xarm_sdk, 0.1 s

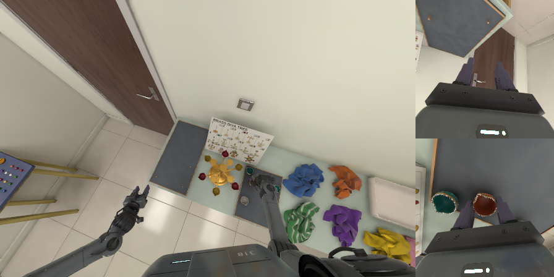R 245 -335 45, 0 0 -100, -97 -23 0, 50. L 273 361 240, 67 0 -74, 0 100 0, 47. Base. Head -6 69. Camera 216 -6 1078, 36 -4 -93, -10 -99 0
right.set_servo_cartesian([245.4, -334.6, 44.8, -179.9, 0.0, -76.5])
right.set_gripper_position(448)
left.set_servo_cartesian([272.7, 360.7, 239.7, -179.9, 42.2, 180.0])
left.set_gripper_position(428)
base.move(0.0, 0.0, 0.0)
head.move(-5.8, 68.7)

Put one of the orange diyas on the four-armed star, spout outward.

right.set_servo_cartesian([245.5, -333.6, 74.8, -180.0, 0.0, -76.6])
right.set_gripper_position(358)
left.set_servo_cartesian([272.7, 360.8, 239.9, -179.9, 42.2, 180.0])
base.move(-0.1, -0.1, 0.0)
head.move(-5.6, 68.7)
